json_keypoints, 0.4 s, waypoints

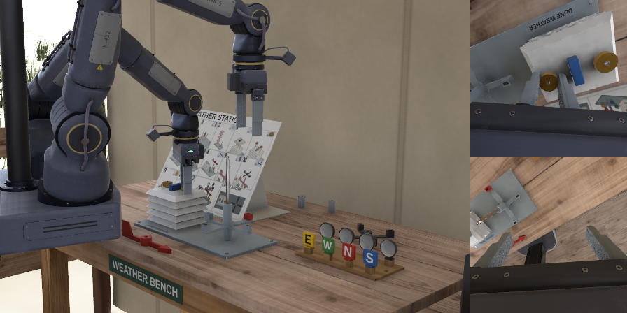R 401 -301 315, 0 0 -100, -21 -98 0, 110. L 390 15 111, 0 0 -100, 19 98 0, 26. Base. Camera -310 -1598 533, 45 87 -19, 89 -46 0
{"right": {"points": [400.9, -300.3, 434.9, 414.4, -237.0, 314.7, 387.5, -364.2, 315.1]}, "left": {"points": [390.2, 15.5, 231.3, 394.8, 37.6, 111.3, 386.2, -7.3, 111.4]}, "base": [0.0, 0.0, 0.000]}

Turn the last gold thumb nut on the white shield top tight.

{"right": {"points": [401.1, -301.5, 434.9, 414.4, -237.3, 315.2, 387.2, -364.4, 314.6]}, "left": {"points": [391.5, 16.4, 231.8, 396.4, 24.9, 111.8, 386.6, 7.5, 111.8]}, "base": [-0.1, 0.1, 0.000]}
